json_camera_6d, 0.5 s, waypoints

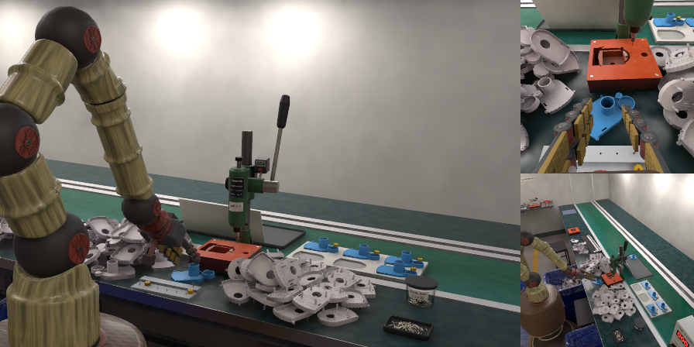R -193 214 1537, 25 51 83, 94 10 -34, 44. Base. Camera 596, 3 -98 -20
{"arm": {"position": [-0.193, 0.214, 1.537], "rotation": [0.251, -0.858, 0.449, 0.936, 0.096, -0.340], "gripper": 0.044}, "base": [0.000, 0.000, 0.000]}

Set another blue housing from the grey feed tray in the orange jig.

{"arm": {"position": [-0.180, 0.240, 1.578], "rotation": [0.250, -0.857, 0.451, 0.936, 0.095, -0.339], "gripper": 0.044}, "base": [0.000, 0.000, 0.000]}
